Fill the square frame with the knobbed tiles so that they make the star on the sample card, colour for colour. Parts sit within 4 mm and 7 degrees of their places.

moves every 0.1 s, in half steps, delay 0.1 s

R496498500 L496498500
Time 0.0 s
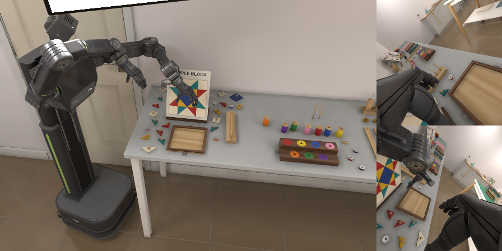C540 R434717584500600500591500460081t513490603i518589604m503590605r489590602l476588586e370652533 L494755592500600500409500540081t513510603i518411604m503410605r489410602l476412586e443714672

hold
Li501500500r500509501l500502501
Lm501500500r500536496l502520506
Li502500500m502500500r502554473l505545497
Lr502545457l506552473
Lr502521461l504534460
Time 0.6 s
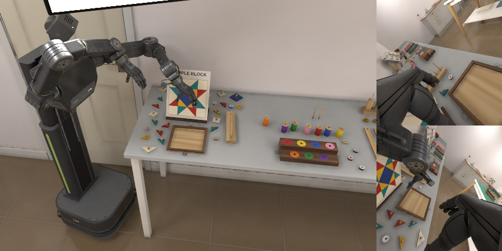C540 R434717584500600500591500460081t513490603i518589604m503590605r489590602l476588586e370652533 L493755593500600500409500540081t513510603i519411604m505410605r491463579l480456583e443714673

hold
Ll500500487
Lr500500498l501500498
Lr500500498l500500498 B501496502
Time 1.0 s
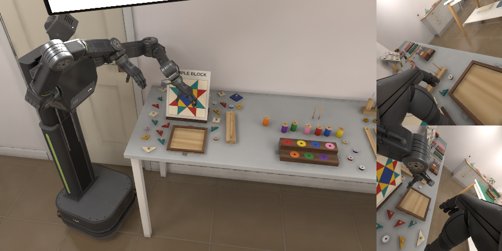C540 R434717584500600500591500460081t513490603i518589604m503590605r489590602l476588586e370652533 L493755593500600500409500540081t513511603i520411604m505410605r491467558l482468552e443714673

B503487508
Lr500500498l500500499 B507474517
R495500489 Ll500500499 B511462524
B514452530
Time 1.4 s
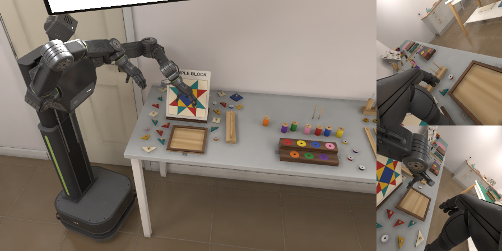C540 R433717581500600500593500463081t513490603i518589604m503590605r489590602l476588586e371652524 L493755591500600499407500537081t513511603i520411604m505410605r491467556l482468551e439714667

B516444535
B518440539
B518439540
B517440538
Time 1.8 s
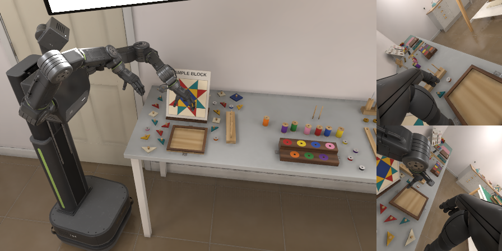C540 R433717563500600500597500474081t513490603i518589604m503590605r489590602l476588586e378652503 L490755581500600500403500526081t513511603i520411604m505410605r491467556l482468550e429714653

B516444535
L498498499 B514452531
B511462524
B507474517
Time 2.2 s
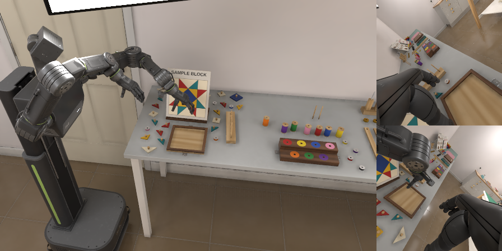C540 R434717551500600500598500482081t513490603i518589604m503590605r489590602l476588586e384652487 L489755574500600500402500518081t513511603i520411604m505410605r491467556l482468550e421714640

B503487509
hold
hold
hold
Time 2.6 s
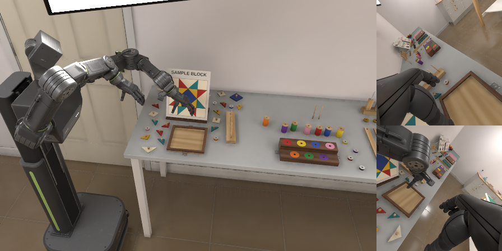C540 R434717550500600500599500485081t513490603i518589604m503590605r489590602l476588586e385652484 L489755574500600500401500516081t513511603i520411604m505410605r491467556l482468550e420714638

hold
hold
hold
hold
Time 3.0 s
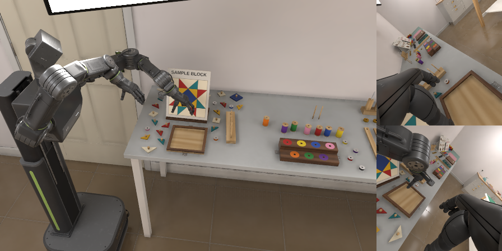C540 R434717549500600500599500484081t513490603i518589604m503590605r489590602l476588586e385652484 L489755573500600500401500516081t513511603i520411604m505410605r491467556l482468550e420714638

hold
R496502488 L488500508t500496501i500507501m500504500
R496506473 L480502518t500491501i500512501m500509500
R493514448 L464504535t500489501i500514501m500512500
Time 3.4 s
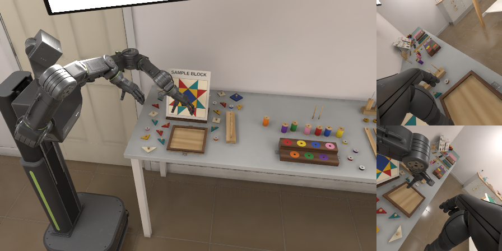C540 R434718549500600500599500484081t513490603i518589604m503590605r489590602l476588586e385652483 L489755574500600500401500516081t513509604i520415605m505413605r491467556l482468550e419715639

R491520430 L451506552t500487500i500512500m500512500
R488526407500498500500 L434510573t500488500i500511500m500512500
R487532387e477512402 L419514590t500488500i500511500m500512500
R485538371e468518390 L410516602t500487500i500512500m500512500
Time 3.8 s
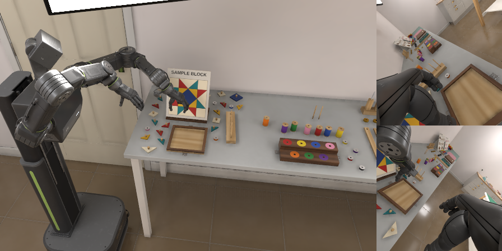C540 R433721538500600500599500485081t513490603i518589604m503590605r489590602l476588586e383653471 L481757583500600500401500515052t513493604i520431606m505428605r491467556l482468550e410715650

R485540360498498499500 L405516609t500488500i500512500m500512500
R484542358 L403518614t500490500i500506500m500512500
R482542357 L406518617t500491500i500506500m500505500
R482544357 L409518621t500497500m500505500
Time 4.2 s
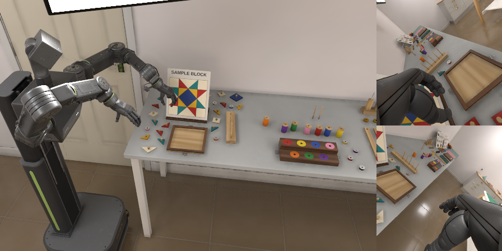C540 R431727516501600500599499486081t513490603i518589604m503590605r489590602l476588586e376658451 L467760601501600500401501516025t513480605i520443606m505442605r491467556l482468550e390715664

R482544357499498502500e441590367 L414520623t500496500
R480544356e429604370 L423522629t500497499i500503499m500504499r500499499
R480544356e419628373 L437524632t500499500i500500499m500501500r500499500
R478542356498500499500 L460526633t500499500
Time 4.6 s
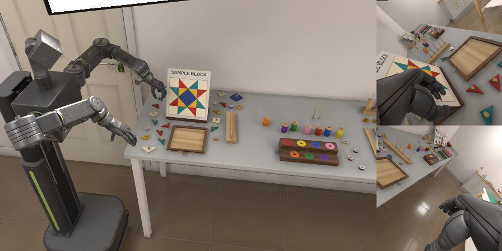C540 R428734493500600501599500487081t513490603i518589604m503590605r489590602l476588586e365674429 L454763621500600500401500516016t513475604i520447605m505446605r491466555l482468550e367713671

R478542356498500499500 L486528632502502501500i500499500
R477542357e389652423 L519532624
R477542357e387656444 L552534613501504498500
R473542356e386650467 L583538595501504498500
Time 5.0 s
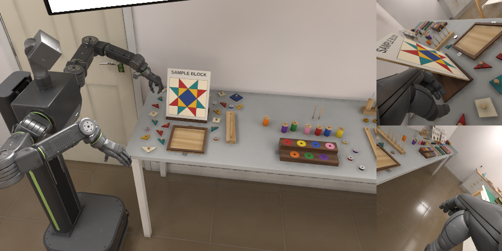C540 R425741471501600501599499488081t513490603i518589604m503590605r489590602l476588586e347698415 L452768642500600500401500517017t513475605i520446605m505446605r491466556l482468550e361712671

R471540353e386632485 L608540580501506498500
R466536353497504501500e390610501 L624542562503506499500
R462530353e398586513 L632542548503506499500
R457526354497508501500e406564519 L628544536503506499500
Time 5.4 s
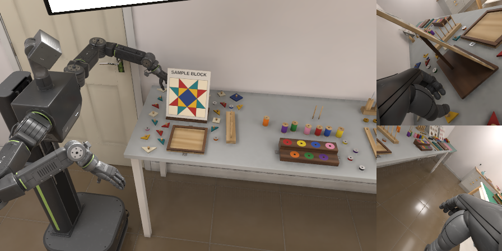C540 R420748445501600501599500487081t513490603i518589604m503590605r489590602l476588586e329718414 L472776656500600499402500521017t513475605i520446605m505446605r491466556l482468550e377716669

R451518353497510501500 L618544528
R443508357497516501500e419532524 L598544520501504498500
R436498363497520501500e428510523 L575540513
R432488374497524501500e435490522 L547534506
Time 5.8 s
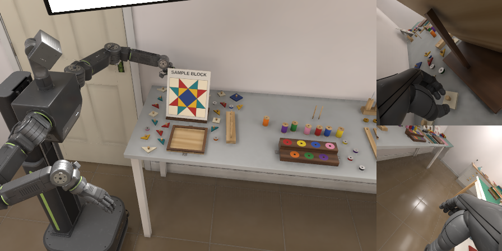C540 R413750425501600501598500482081t513490603i518589604m503590605r489590602l476588586e316725418 L488782660499600499403500523017t513475605i520446605m505446605r491466556l482468550e395721661

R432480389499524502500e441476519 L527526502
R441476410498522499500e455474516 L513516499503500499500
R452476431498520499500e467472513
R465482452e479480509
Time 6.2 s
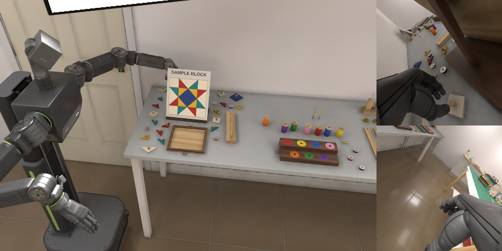C540 R403748408501600501595500470081t513490603i518589604m503590605r489590602l476588586e307721421 L492787661500600500403500524017t513475605i520446605m505446605r491466556l482468550e400724657

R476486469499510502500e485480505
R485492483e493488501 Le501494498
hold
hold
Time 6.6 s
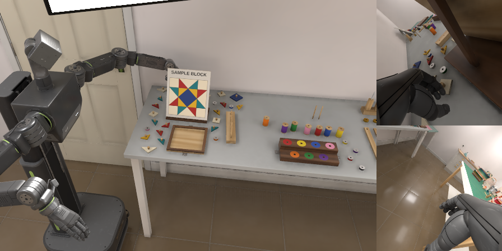C540 R399746403500600500593500464081t513490603i518589604m503590605r489590602l476588586e305719422 L493787661500600500403500523017t513475605i520446605m505446605r491466556l482468550e400723657

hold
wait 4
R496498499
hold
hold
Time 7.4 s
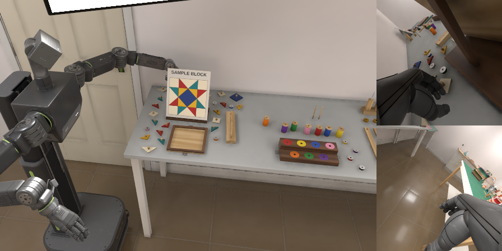C540 R399746402500600500593500464081t513490603i518589604m503590605r489590602l476588586e305719422 L493787661500600500403500523017t513475605i520446605m505446605r491466556l482468550e400723657

R497498501
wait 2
L494486500
L490474498
L475462497
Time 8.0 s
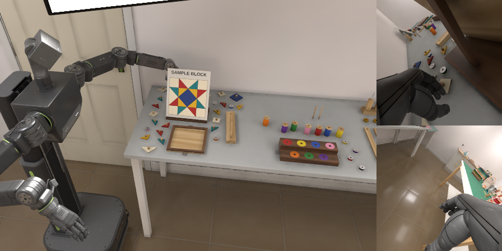C540 R399746403500600500593500464081t513490603i518589604m503590605r489590602l476588586e305719422 L492785660500600500403500523017t513475605i520446605m505446605r491466556l482468550e399722658

L455456493
L428456486
L402460480
L384466471
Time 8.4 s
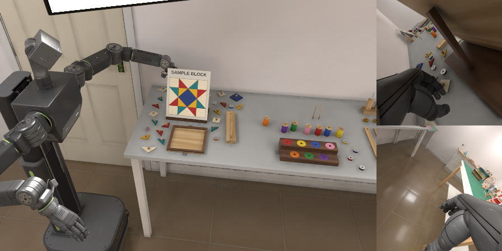C540 R399746403500600500593500464081t513490603i518589604m503590605r489590602l476588586e305719422 L483779659500600501403500523017t513475605i520446605m505446605r491466556l482468550e389718664

L373474462
R498500499 L372484449497502501500
L375494435
L386504418497504501500
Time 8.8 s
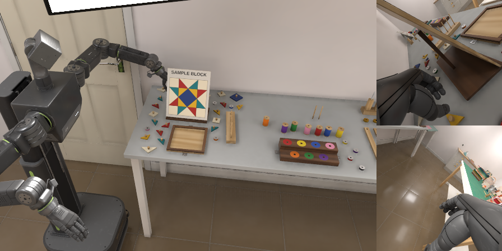C540 R399746403500600500593500464081t513490603i518589604m503590605r489590602l476588586e305719422 L463776652501600501403501524017t513475605i520446605m505446605r491466556l482468550e370714670

L397510403497504501500e431492511
L413514390497506501500
L430516379497508501500
L446518371499508502500
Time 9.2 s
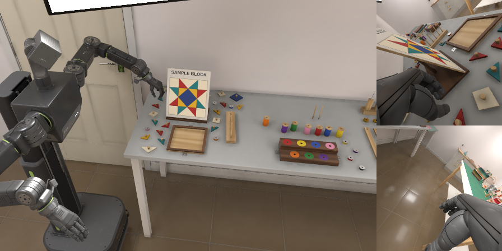C540 R399746403500600500593500464081t513490603i518589604m503590605r489590602l476588586e305719422 L449778635501600500403501526017t513475605i520446605m505446605r491466556l482468550e361713671

L458518367499508502500
L469516373499508502500
L475512385498508499500
L481510406498508499500
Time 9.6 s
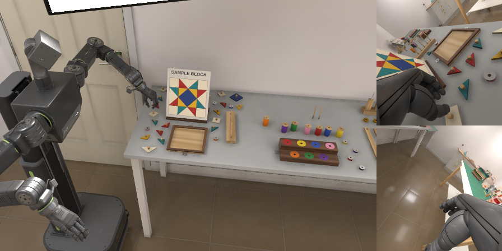C540 R399746402500600500593500464081t513490603i518589604m503590605r489590602l476588586e305719422 L443780615500600501405500530017t513475605i520446605m505446605r491466556l482468550e367715671

L485508425
L488506448
L493504465
L495502481
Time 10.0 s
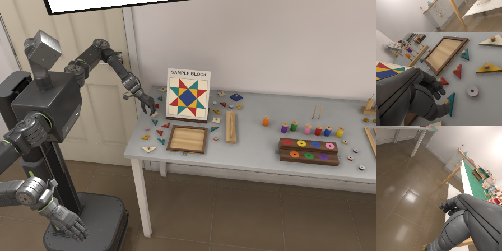C540 R399746402500600500593500464081t513490603i518589604m503590605r489590602l476588586e305719422 L441782605501600500405500532017t513475605i520446605m505446605r491466556l482468550e374716669

hold
hold
L498498499
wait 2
B500504500
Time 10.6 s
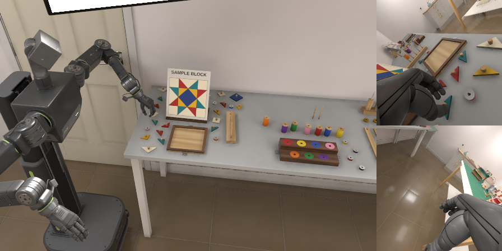C540 R399746402500600500593500464081t513490603i518589604m503590605r489590602l476588586e305719422 L441782603500600500405500532017t513475605i520446605m505446605r491466556l482468550e375717669

B500516499
B500531499
B501540499
B501537499
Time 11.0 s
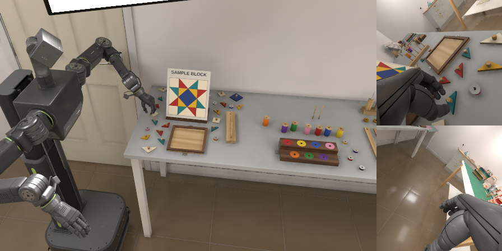C540 R400746413500600500593500464081t513490603i518589604m503590605r489590602l476588586e307719433 L443781613501600500405500533017t513475605i520446605m505446605r491466556l482468550e377717680

B500525499
hold
hold
hold
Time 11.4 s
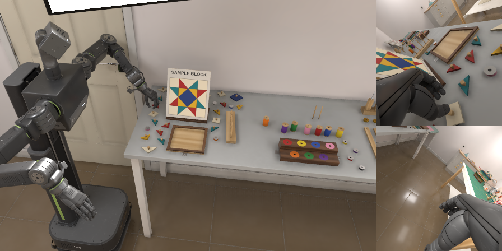C540 R401746419500600500593500464081t513490603i518589604m503590605r489590602l476588586e307719439 L444782620500600500406500533017t513475605i520446605m505446605r491466556l482468550e379717686

hold
hold
hold
hold
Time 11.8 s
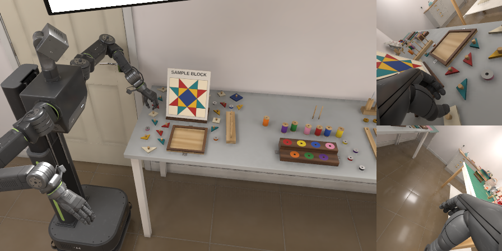C540 R401745419500600500593500464081t513490603i518589604m503590605r489590602l476588586e307719439 L444782620500600500406500533017t513475605i520446605m505446605r491466556l482468550e378717686

L499498497500502500500
hold
hold
hold
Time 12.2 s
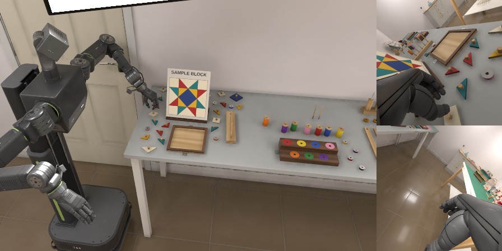C540 R401746419500600500593500464081t513490603i518589604m503590605r489590602l476588586e307719439 L444782620500600500406500534017t513475605i520446605m505446605r491466556l482468550e378717686

hold
L502500512
L504500523
L509500542500498500500
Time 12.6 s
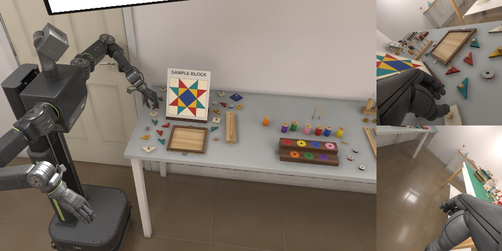C540 R401746419500600500593500464081t513490603i518589604m503590605r489590602l476588586e307719439 L445782621500600500406500534017t513475605i520446605m505446605r491466556l482468550e378717686

L514500562500496500500
L525500585
L535498602500496500500
L548498613500496500500
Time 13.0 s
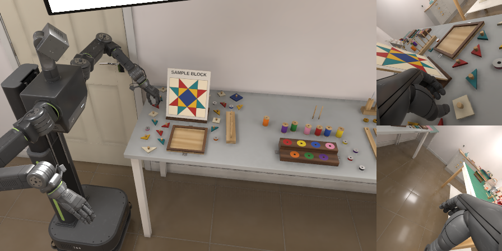C540 R401746419500600500593500464081t513490603i518589604m503590605r489590602l476588586e307719439 L448782633500600500405500532017t513475605i520446605m505446605r491466556l482468550e372715687

L558498620500494500500
L573498615
L587496605501494498500
L604496590
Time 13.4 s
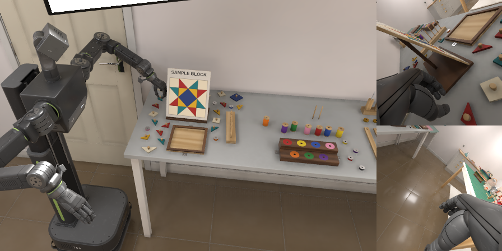C540 R401746419500600500593500464081t513490603i518589604m503590605r489590602l476588586e307719439 L459782651499600499404500530017t513475605i520446605m505446605r491466556l482468550e373715687

L617496574501496498500
L626498556501496498500
L631500539501496498500
L634502520503492499500e617522449
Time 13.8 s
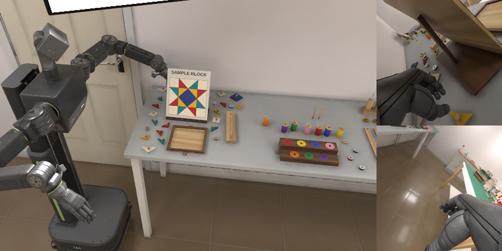C540 R401746419500600500593500464081t513490603i518589604m503590605r489590602l476588586e307719439 L479782662499600499404500528017t513475605i520446605m505446605r491466556l482468550e387718683

L634502503503490499500
L624504485503486499500
L610506472503484499500
L583514468503484497500
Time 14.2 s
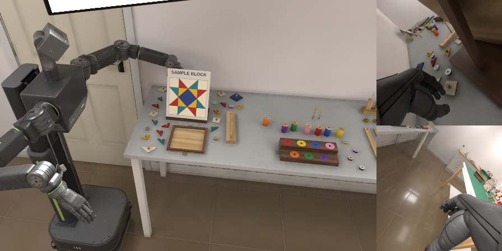C540 R401746419500600500593500464081t513490603i518589604m503590605r489590602l476588586e307719439 L499783661499600499402499521017t513475605i520446605m505446605r491466556l482468550e405722673

L561518470503488497500
L537522478501492498500
L520520487501494498500
hold
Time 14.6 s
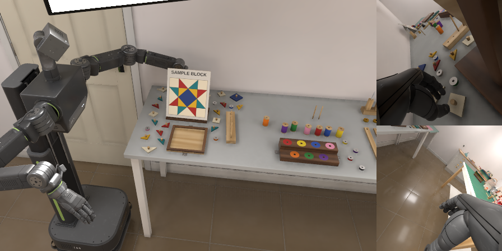C540 R401746419500600500593500464081t513490603i518589604m503590605r489590602l476588586e307719439 L508786657500600499401500516017t513475605i520446605m505446605r491466556l482468550e413725666

hold
hold
L498500499
hold
hold
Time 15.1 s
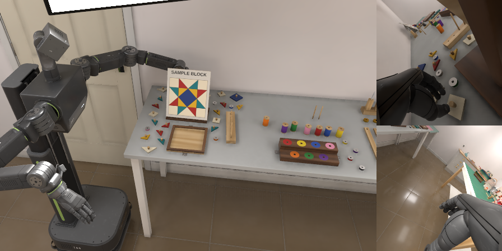C540 R401746419500600500593500464081t513490603i518589604m503590605r489590602l476588586e307719439 L508787657500600500401500515017t513475605i520446605m505446605r491466556l482468550e413725665

L498512499
L498524499
L498538499
L498544499
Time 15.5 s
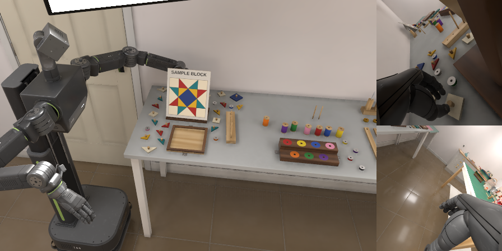C540 R401746419500600500593500464081t513490603i518589604m503590605r489590602l476588586e307719439 L508790657500600500401500515017t513475605i520446605m505446605r491466556l482468550e414727664

L498540499
L498530499
L497518501
hold
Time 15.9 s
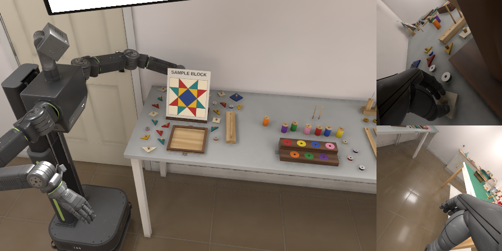C540 R401746419500600500593500464081t513490603i518589604m503590605r489590602l476588586e307719439 L508796657500600500401500515017t513475605i520446605m505446605r491466556l482468550e414729663

hold
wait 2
Lt500495500i500504500m500505500
hold
Lm500505500
